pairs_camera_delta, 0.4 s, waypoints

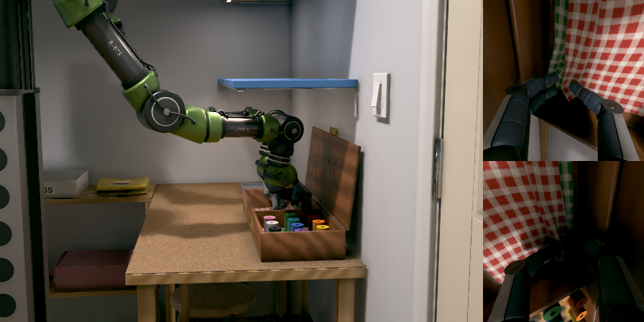R 155 143 1633, 45 88 16, 89 -46 0, 16, tips 0 -17 145, 12 16 147, -12 16 147. L 139 115 1812, 45 88 16, -89 45 -1, 17, tips 0 18 145, 12 -16 147, -12 -16 147. Base. Camera 410, -1 -99 -14

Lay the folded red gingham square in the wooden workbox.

R: position x=+12 y=-2 z=+1 rotation rx=+0.0 ry=-0.1 rz=+0.3 grip=-1 thumb thumb_x=+0 thumb_y=+0 thumb_z=+0 index index_x=+0 index_y=+0 index_z=+0 middle middle_x=+0 middle_y=+0 middle_z=+0 | L: position x=+12 y=-2 z=+0 grip=-1 thumb thumb_x=+0 thumb_y=+0 thumb_z=+0 index index_x=+0 index_y=+0 index_z=+0 middle middle_x=+0 middle_y=+0 middle_z=+0 | base forward=+0 left=+0 turn_left=+0.0
